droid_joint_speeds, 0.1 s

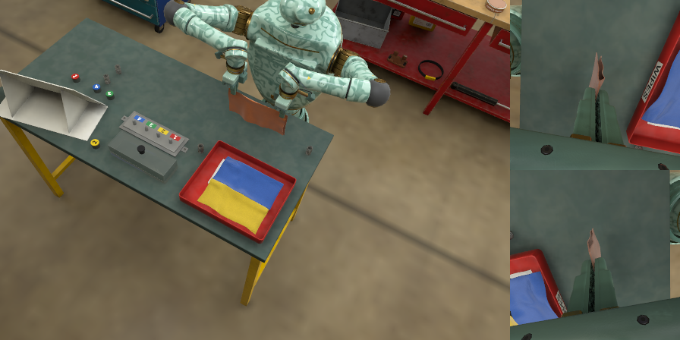R joints 131 34 -95 119 151 -107 29, 391 -107 1049, -1 0 -100, -100 2 1, 3. L joints 135 34 -101 118 151 -102 22, 397 110 1050, -2 -1 -100, 100 -1 -2, 3. Torso joints 246. Base. Camera 1385 368 2271, -49 -17 -85, -45 89 9

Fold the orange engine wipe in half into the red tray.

[0.01, -0.03, 0.00, -0.01, 0.01, 0.00, 0.02, 0.96, 0.00, 0.04, 0.00, 0.03, 0.00, 0.00, 0.00, 0.96, 0.000, 0.003, 0.147, 0.00]
